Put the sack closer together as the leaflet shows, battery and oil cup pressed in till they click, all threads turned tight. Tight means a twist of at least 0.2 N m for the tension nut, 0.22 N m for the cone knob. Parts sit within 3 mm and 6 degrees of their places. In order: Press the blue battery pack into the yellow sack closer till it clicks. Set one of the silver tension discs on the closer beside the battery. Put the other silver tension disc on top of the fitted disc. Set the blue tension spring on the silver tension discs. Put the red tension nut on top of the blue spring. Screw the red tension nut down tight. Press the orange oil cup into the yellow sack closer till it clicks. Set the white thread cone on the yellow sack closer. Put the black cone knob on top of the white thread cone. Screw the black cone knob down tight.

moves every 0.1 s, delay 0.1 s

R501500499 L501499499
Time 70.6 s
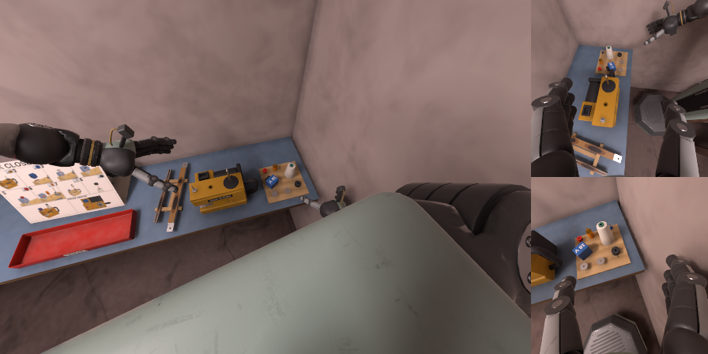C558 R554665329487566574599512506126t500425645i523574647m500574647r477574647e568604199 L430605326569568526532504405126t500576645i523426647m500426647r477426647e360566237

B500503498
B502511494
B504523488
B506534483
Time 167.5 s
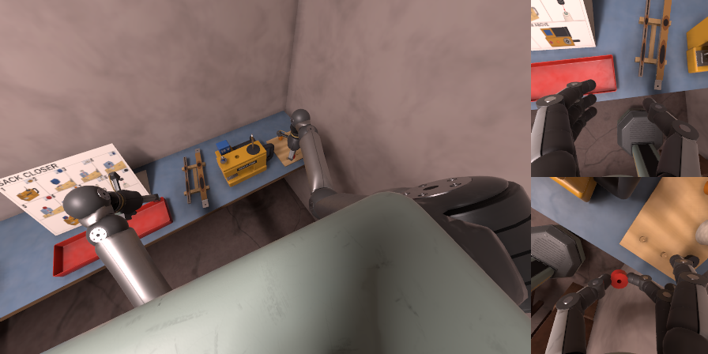C558 R533681395500600500538500592020t500480644i523578645m500517646r477577645e545627305 L390650315487592537595500532068t500544645i523458647m500458647r477458647e447636229

hold
hold
hold
hold
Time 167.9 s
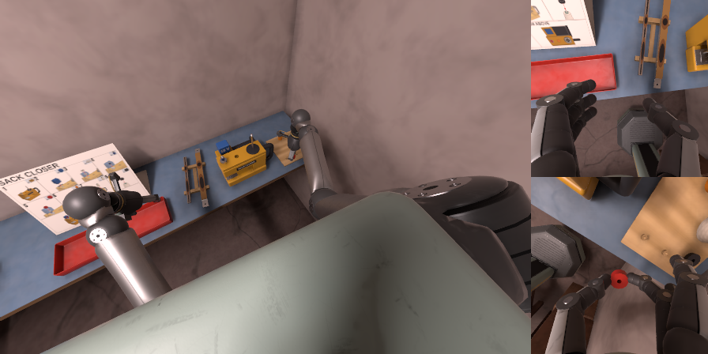C558 R533681395500600500538500592020t500480644i523578645m500517646r477577645e544627306 L390650316487592538595500532068t500544645i523458647m500458647r477458647e447636231

R496491497502499501500
R491482495503498502500
R486474494504498503500
R482467495506497504500
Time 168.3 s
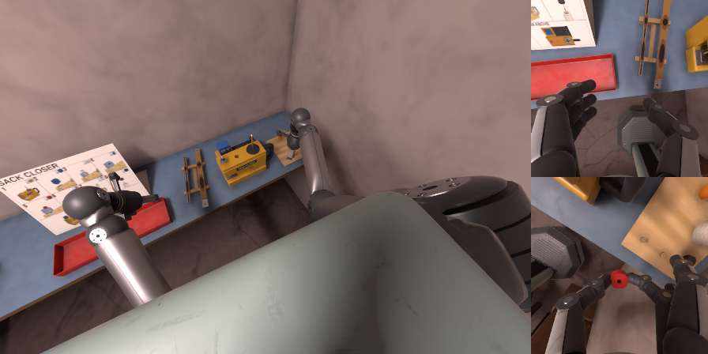C558 R531677394498600502537498593020t500480644i523578645m500517646r477577645e543628304 L390649316487592538595500532068t500544645i523458647m500458647r477458647e447636230

R475458496507495505500
R469452495507494505500
R461452494507493504500
R455456492506493503500
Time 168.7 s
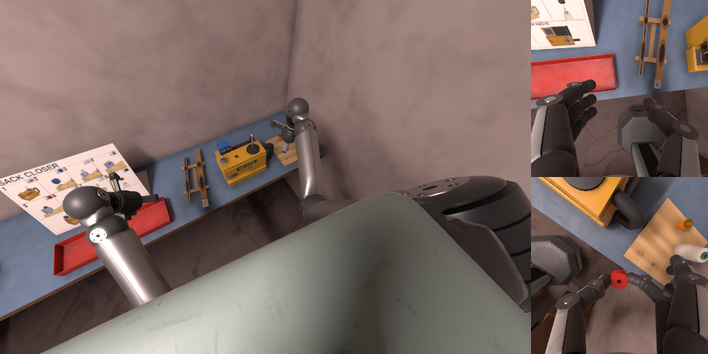C558 R520660393491599512531491595020t500480644i523578645m500517646r477577645e535629301 L390650316487592538595500532068t500544645i523458647m500458647r477458647e447636230

R449466490504493502500
R444475488502492500500
R441483486500492498500
R439490485498492497500
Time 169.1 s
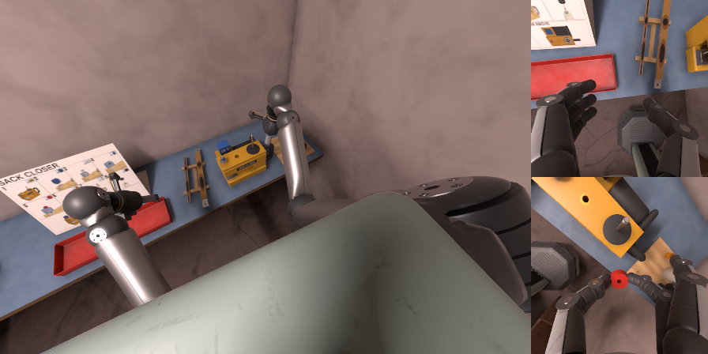C558 R498644389487598518520485597020t500480644i523578645m500517646r477577645e527626301 L390650316487592538595500532068t500544645i523458647m500458647r477458647e447636230

R439496484496493496500
R442501483495493495500
R448506484494494495500
R455510486493495495500
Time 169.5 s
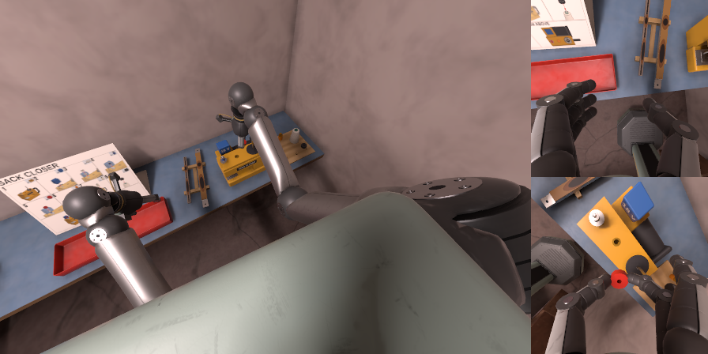C558 R471643382492599511508489599020t500480644i523578645m500517646r477577645e519621305 L390650316487592538595500532068t500544645i523458647m500458647r477458647e447636230

R467513489494496496500
R478515492496497497500
R488515496497498498500
R495513498
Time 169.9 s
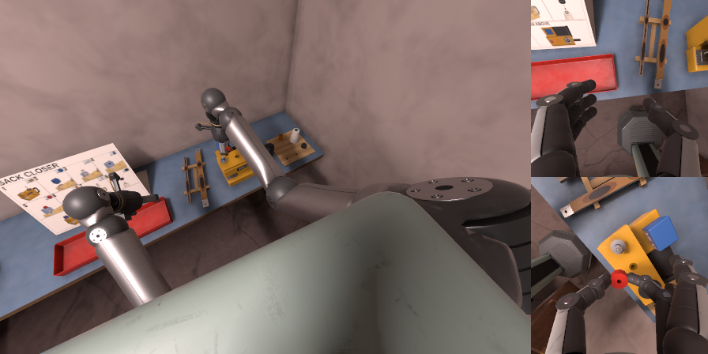C558 R456649377499600502501498600020t500480644i523578645m500517646r477577645e512615309 L390650316487592538595500532068t500544645i523458647m500458647r477458647e448636230

R500509499499499500500
R501505499
R501502499500500501500
R501502499
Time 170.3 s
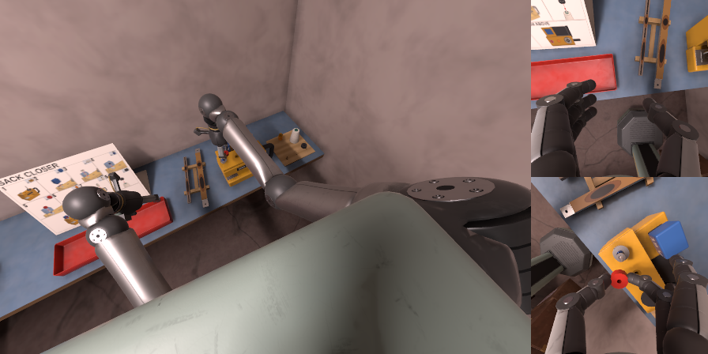C558 R454653377500600500500500600020t500480644i523578645m500517646r477577645e511614310 L390650316487592538595500532068t500544645i523458647m500458647r477458647e447636230

R501501499
hold
R501500499
hold
R501500499
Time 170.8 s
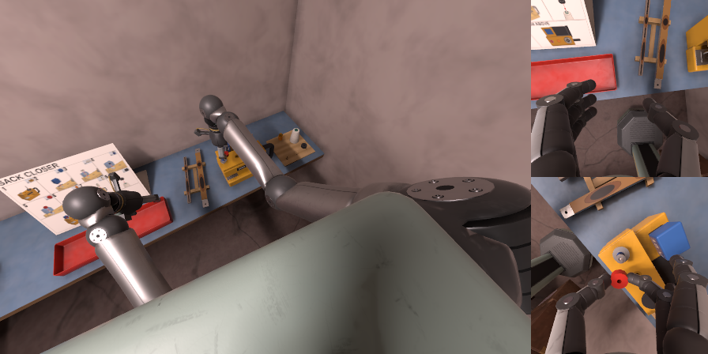C558 R454654377500600500500500600020t500480644i523578645m500517646r477577645e511614309 L390650316487592538595500532068t500544645i523458647m500458647r477458647e447636230

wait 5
R502499499
R503499499
hold
hold
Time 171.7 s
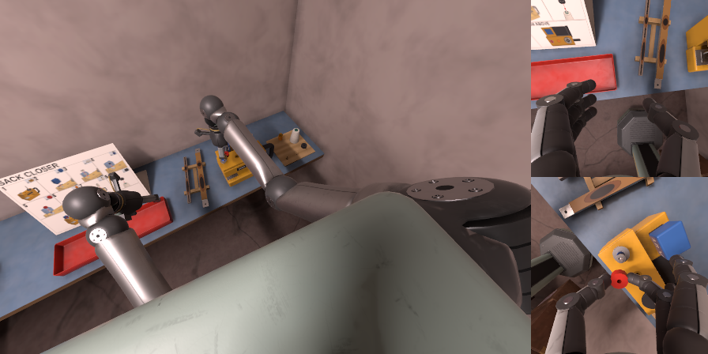C558 R454654377500600500500500600020t500480644i523578645m500517646r477577645e511615309 L390650316487592538595500532068t500544645i523458647m500458647r477458647e447636230

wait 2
R500499499
R498499500
R497500500
R497500500
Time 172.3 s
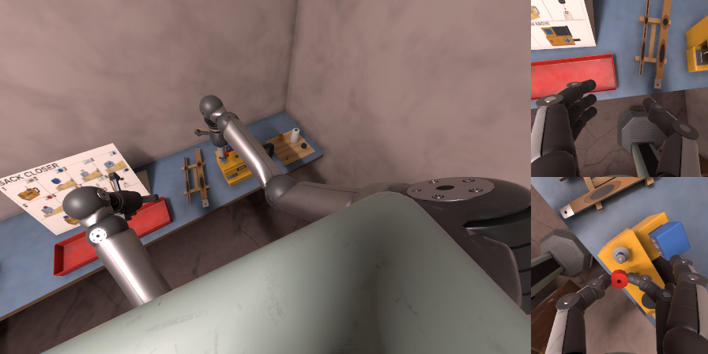C558 R454654377500600500500500600020t500480644i523578645m500517646r477577645e511614309 L390650316487592538595500532068t500544645i523458647m500458647r477458647e447636230

R497499500501500500500
R496499500
R496500500
R496500500
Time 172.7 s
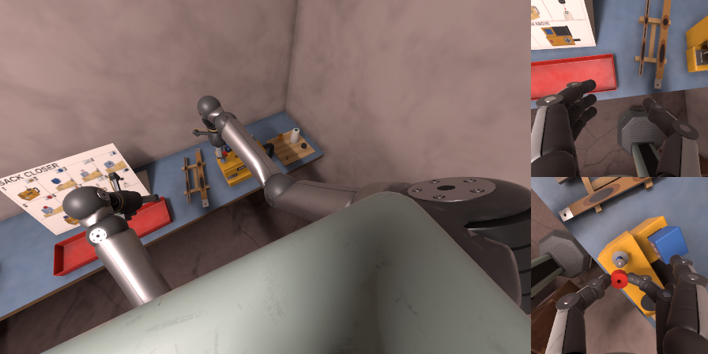C558 R452655378500600501500499600020t500480644i523578645m500517646r477577645e510613310 L390650316487592538595500532068t500544645i523458647m500458647r477458647e447636230

R496499500
R496500500
R497501500
R498501500
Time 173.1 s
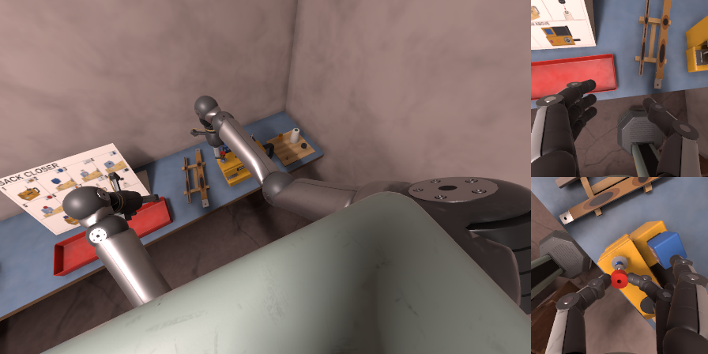C558 R450655378500600501500499600020t500480644i523578645m500517646r477577645e509612311 L390650316487592538595500532068t500544645i523458647m500458647r477458647e447636230

R500502500501500500500
R501504500
R502505499
R501504499
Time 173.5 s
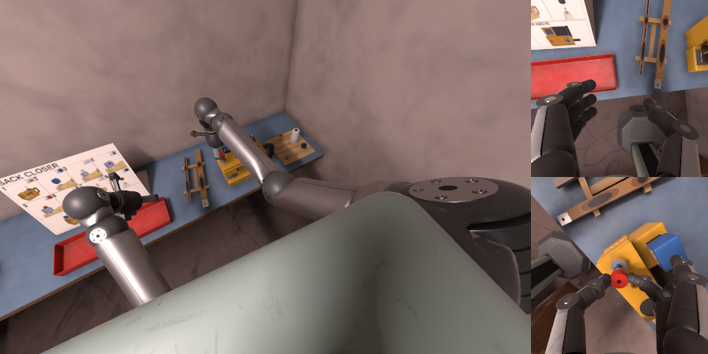C558 R449657378500600501500499600020t500480644i523578645m500517646r477577645e509612311 L390650316487592538595500532068t500544645i523458647m500458647r477458647e447636230

R501503499
R502502499
hold
R501499499
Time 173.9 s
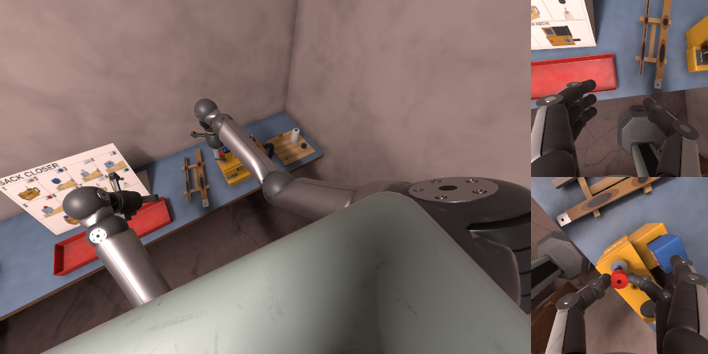C558 R449658378500600502500498600020t500480644i523578645m500517646r477577645e509612312 L390650316487592538595500532068t500544645i523458647m500458647r477458647e447636230

R502499499
hold
hold
hold
hold
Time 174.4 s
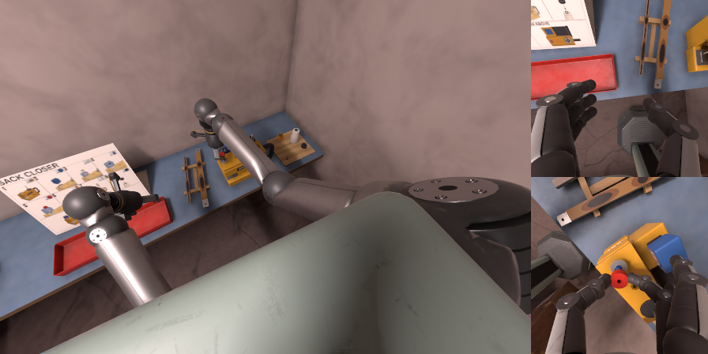C558 R449657378500600502500498600020t500480644i523578645m500518646r477577645e509612311 L390650316487592538595500532068t500544645i523458647m500458647r477458647e448636230

R502500499500501500500
R502500499500511500500
R502500499500526500500
R502500499500537501500
R502500499500543501500
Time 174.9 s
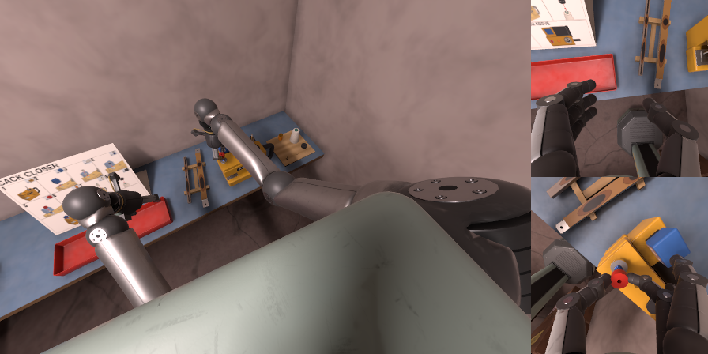C558 R449657378500600501519499598020t500480644i523578645m500518646r477577645e510612311 L390650316487592538595500532068t500544645i523458647m500458647r477458647e448636230

R502500499500545501500
R502500498500545501500
R502499498500545501500
R502499498500545501500
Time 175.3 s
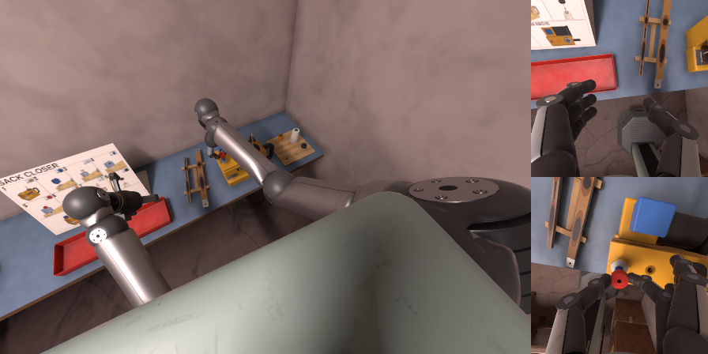C558 R449657378500600501576499565020t500480644i523578645m500518646r477577645e510612312 L390650316487592538595500532068t500544645i523458647m500458647r477458647e447636230

R502500498500545501500
R501500498500544501500
R501499498500545501500
R501499498500545501500
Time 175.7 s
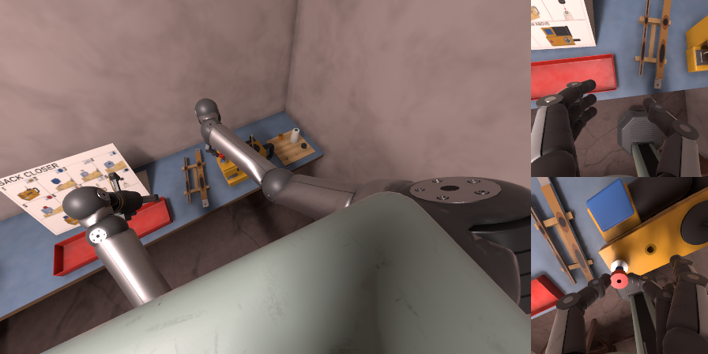C558 R449658378499600502600501503020t500480644i523578645m500517646r477577645e509610313 L390650316487592538595500532068t500544645i523458647m500458647r477458647e447636230

R501500499499545501500
R501499499499545501500
R500499499500545501500
R500499499500545501500
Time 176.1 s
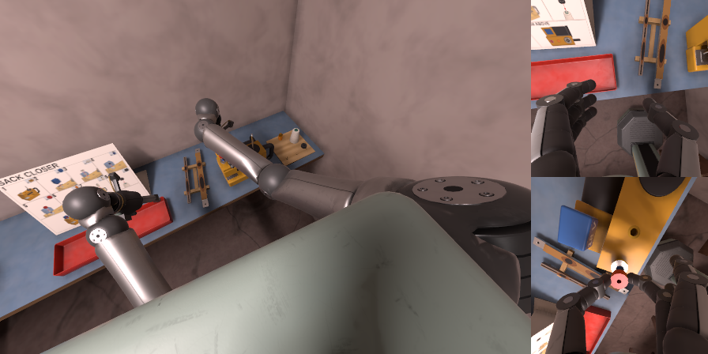C558 R449658378499600501579501438020t500480645i523578645m500517646r477577645e506607315 L390650316487592538595500532068t500544645i523458647m500458647r477458647e447636230

R501499499500541500500
R501499499500532500500
R501499499500521500500
R501499499500510500500
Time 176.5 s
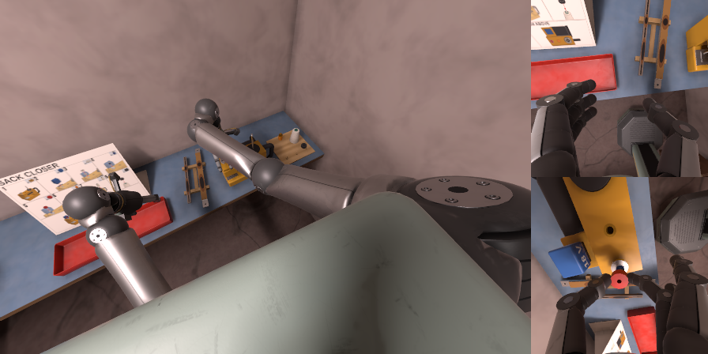C558 R449658378500600501529502404020t500480645i523578645m500518646r477577645e502602316 L390650316487592538595500532068t500544645i523458647m500458647r477458647e447636230

hold
hold
Rt500506498m500491497
R501499499501496500500t500501500m500498500
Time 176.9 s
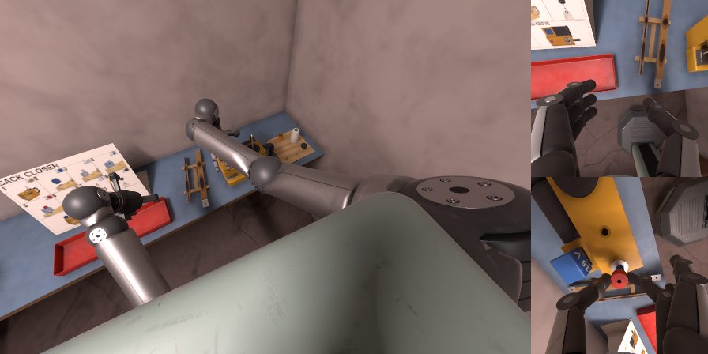C558 R449658378500600501520501402020t500480645i523578645m500518646r477577645e501601316 L390650316487592538595500532068t500544645i523458647m500458647r477458647e447636230

R501499499501483500500t500499500m500501500
R501499499500469500500
R501500499500457499500t500499500
R502500499500450499500t500499500m500500499
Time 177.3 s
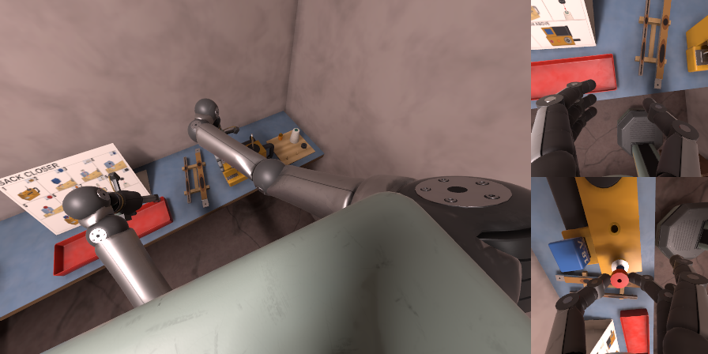C558 R449658378500600502552501414024t500478645i523578645m500520646r477577645e503603316 L390650316487592538595500532068t500544645i523458647m500458647r477458647e447636230

R502499499500448499500t500496500i500503499m500503500r500503499
R502499499500447499500t500495500m500504500
R501499499500446500500i500505497m500503500r500506498
R501499499500447500500t500498500i500512493m500502501r500512493
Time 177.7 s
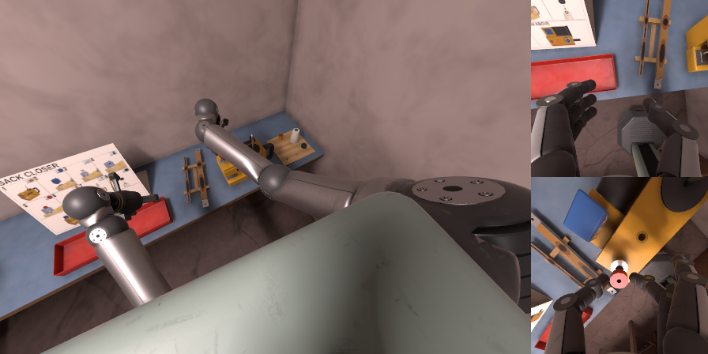C558 R449658378500600501598500478031t500475645i523581644m500523646r477580644e507608314 L390650316487592538595500532068t500544645i523458647m500458647r477458647e447636230

R501499499500446499500i500513492r500514492
R502499499500447499500i500513491m500501501r500513491
R502499500500447500500i500511492m500501500r500511493
R501499499500447500500i500509493r500509493
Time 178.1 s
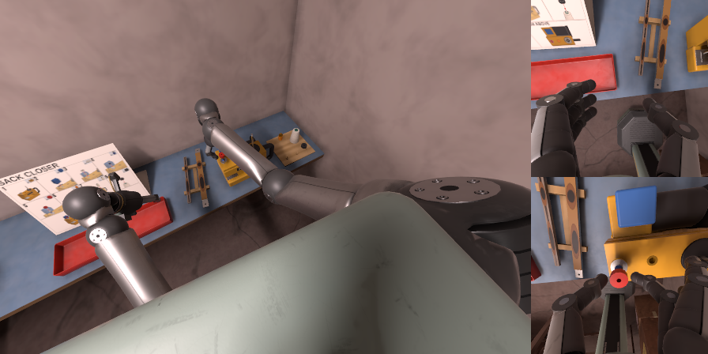C558 R449658378500600501582499557033t500474645i523594636m500524647r477594635e509611312 L390650316487592538595500532068t500544645i523458647m500458647r477458647e447636230

R501499499500447499500i500506495
R501499499500447499500r500503497
R501499499499447500500i500502498
R501499499499447500500i500503497r500501499
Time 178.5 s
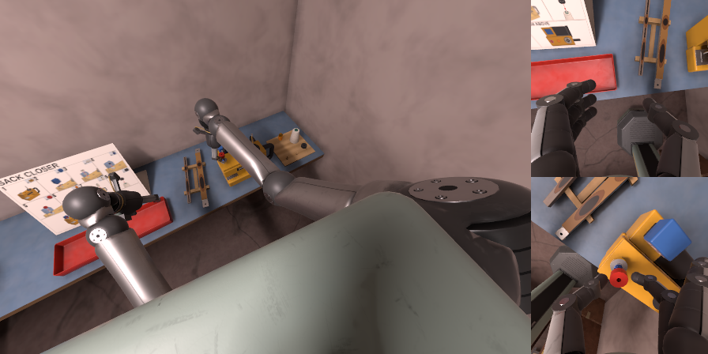C558 R449658378501600500515500599034t500474645i523600632m500525647r477601630e510612312 L390650316487592538595500532068t500544645i523458647m500458647r477458647e447636230

R500499499500446499500
R501499499500446499500
R501499499500448500500i500504496
R501499499499448500500i500503497
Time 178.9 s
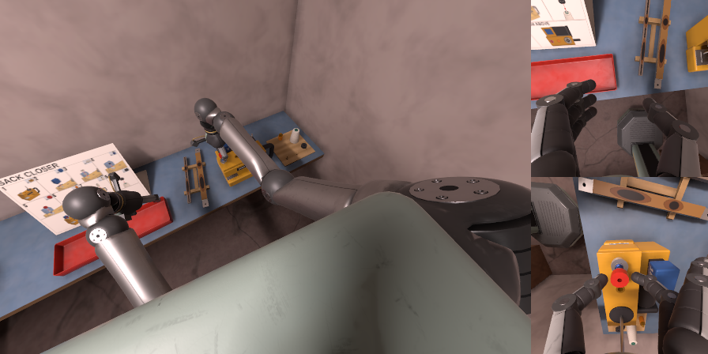C558 R449658378501600500438500579034t500474645i523600632m500525647r477602629e509611312 L390650316487592538595500532068t500544645i523458647m500458647r477458647e447636230

R501499499499446499500e495488510
R501499499500447499500
R501499499500446500500i500503498
R501499499499447500500
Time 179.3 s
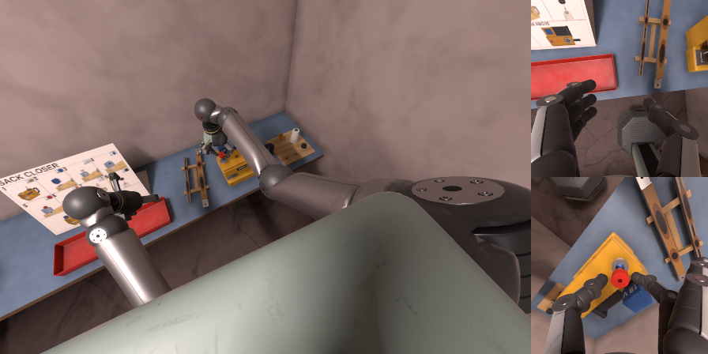C558 R449658378501600501400501508034t500474645i523600632m500525647r477602629e507608314 L390650316487592538595500532068t500544645i523458647m500458647r477458647e447636230

R501498499499447499500i500503497e497482516
R501498499500449499500
R502499499500459500500i500501499
R502499499499473500500
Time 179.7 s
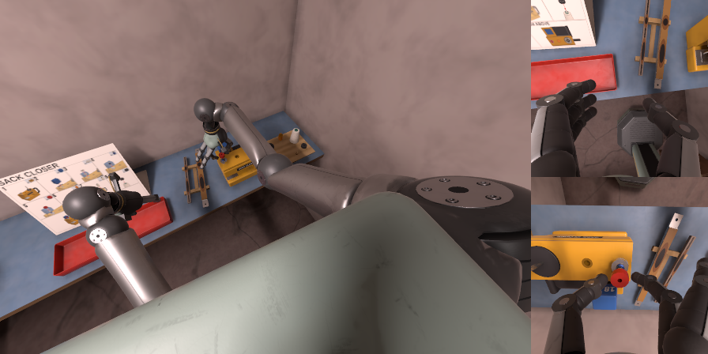C558 R449658378501600501423502436034t500474645i523603629m500525647r477602629e506602319 L390650316487592538595500532068t500544645i523458647m500458647r477458647e447636230

R502498499499487500500
hold
R501499498500500500500
hold
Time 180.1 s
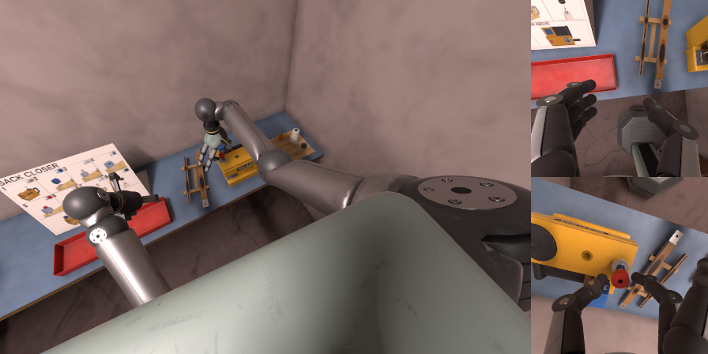C558 R449658378501600500436501423034t500474645i523603629m500525647r477602629e506600321 L390650316487592538595500532068t500544645i523458647m500458647r477458647e447636230

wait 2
Rt500504500m500496500
R501498498500501500500t500505500m500495500
R500498497500503500500t500505500m500495500
R500499498500505500500t500505500m500495500
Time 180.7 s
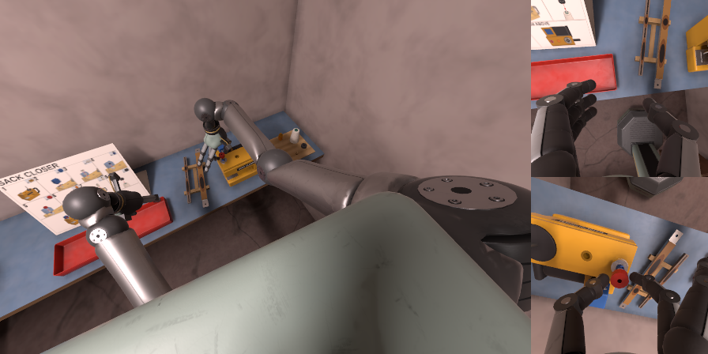C558 R449658378501600500435501424027t500477645i523603629m500522647r477602629e506600321 L390650316487592538595500532068t500544645i523458647m500458647r477458647e447636230

R501499498501513500500t500501500m500495500
R502499498501525500500m500498500
R501499498500536501500t500505499i500499501m500494498r500499501
R501498499500541501500t500509497i500494505m500488495r500496504
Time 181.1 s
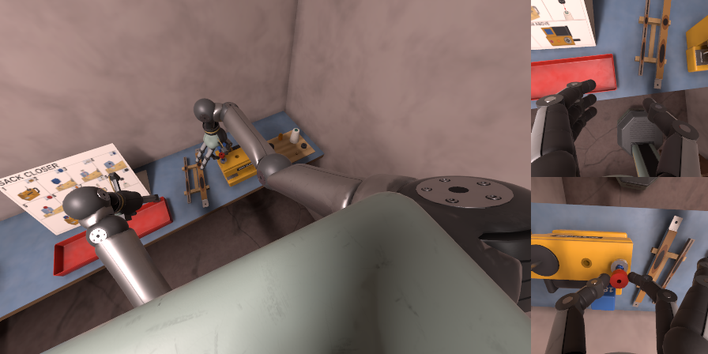C558 R449658378501600500416501445025t500477645i523603629m500519647r477602629e506602319 L390650316487592538595500532068t500544645i523458647m500458647r477458647e447636230

R501499499501544500500t500512496m500484494r500494505
R501499499501545500500i500494505m500485494r500494505
R501498499501545501500t500511496i500494505m500485494r500494505
R501498499501545501500i500494505r500494505
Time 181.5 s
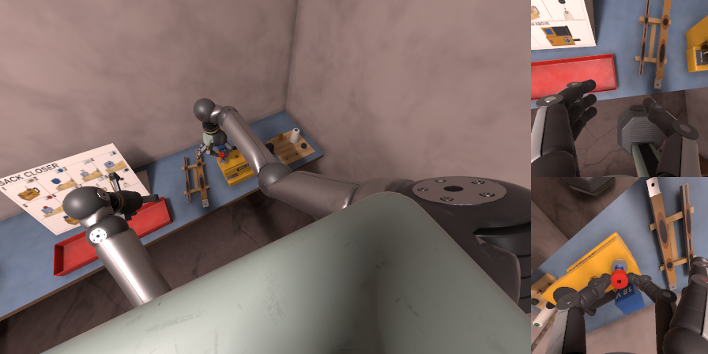C558 R449658378501600500401501510020t500480645i523597634m500517646r477597634e506606315 L390650316487592538595500532068t500544645i523458647m500458647r477458647e447636230

R502498499501544500500i500493505r500493505
R502498498500545500500i500493504
R501498498500544500500
R501498499501544500500i500495503m500484494r500496503
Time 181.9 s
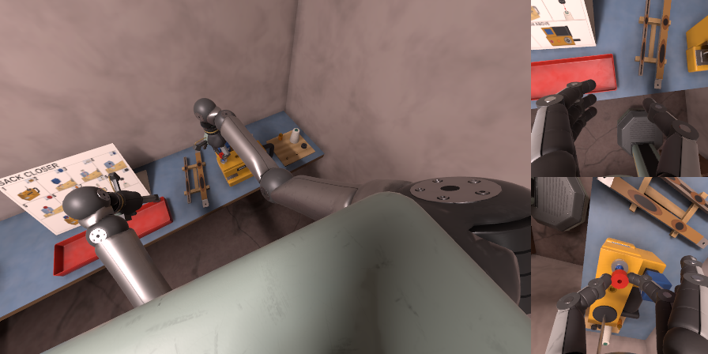C558 R449658378501600500429501571020t500480644i523588640m500518646r477589640e508610312 L390650315487592538595500532068t500544645i523458647m500458647r477458647e448636230

R502498498501545500500i500493504r500495503
R502498498501544501500r500496502
R502499499501544500500r500500499
R501498499500545500500t500509497m500483494r500499500
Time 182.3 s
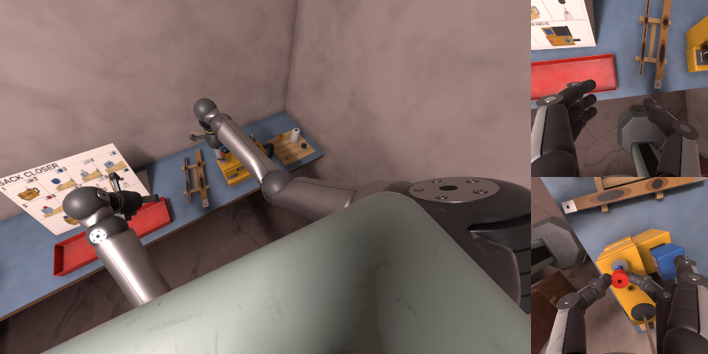C558 R449658378501600500490500600020t500481644i523582644m500518646r477585642e509611311 L390650315487592538595500532068t500544645i523458647m500458647r477458647e448636230

R501498498500544501500i500498501r500496502
R502498498501545500500r500494503
R502498498501545500500
R501498498500545500500
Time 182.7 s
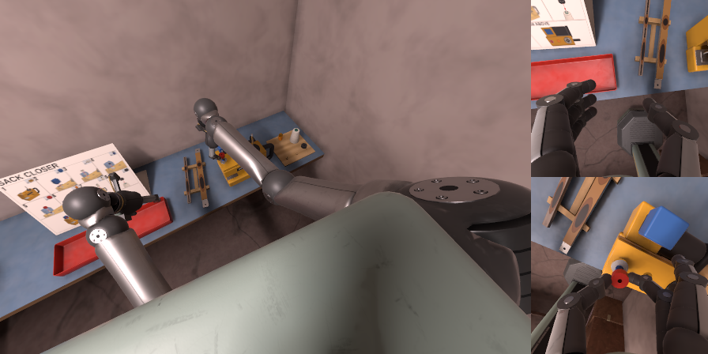C558 R449658378501600500556499583020t500481645i523580645m500518646r477581644e509611312 L390650315487592538595500532068t500544645i523458647m500458647r477458647e448636230

R501498498500544500500m500483493r500497501
R501498498500544500500
R501498498500544500500
R501498498501545500500
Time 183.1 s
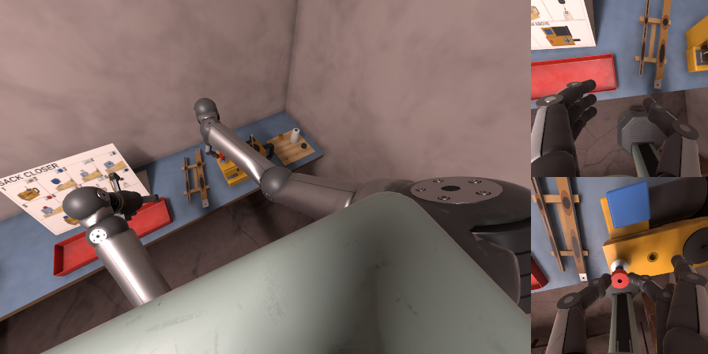C558 R449658378501600500596499530020t500481645i523580645m500518646r477578645e508609313 L390650315487592538595500532068t500544645i523458647m500458647r477458647e448636230

R501498498501545501500
R501498498500545501500
R500498498500544500500
R500498498500544500500
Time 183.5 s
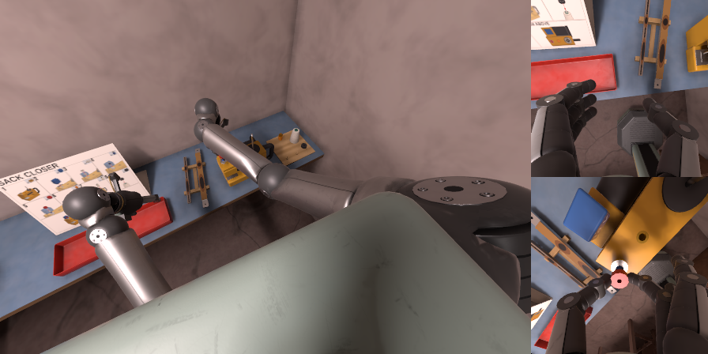C558 R449658378500600500592500462020t500480645i523580645m500518646r477577645e506607314 L390650315487592538595500532068t500544645i523458647m500458647r477458647e447636230

R500497498500545500500
R500498498501545500500
R500498499501545500500
R500497499500544500500
